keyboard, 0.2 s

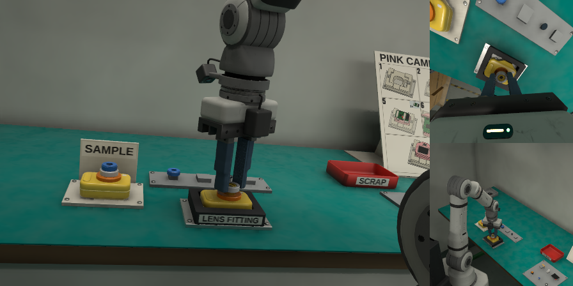R 49 206 578, 1 100 -1, 73 0 68, 26. Camera 262, 3 25 97, 99 -12 0

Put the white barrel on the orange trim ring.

> f5 x8
